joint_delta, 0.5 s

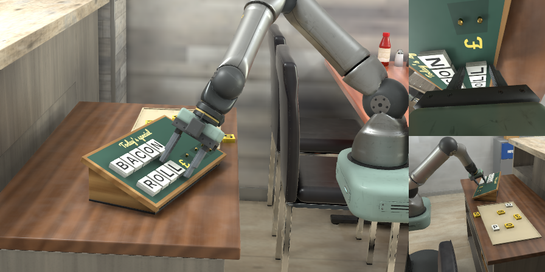R joints 26 46 68 116 -92 35 -156, 559 251 62, 50 28 -82, -85 34 -40, 56. Torso joints 371. Camera 459 1719 590, 2 -95 -30, -100 -4 3

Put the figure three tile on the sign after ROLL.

R607446603495675532490500
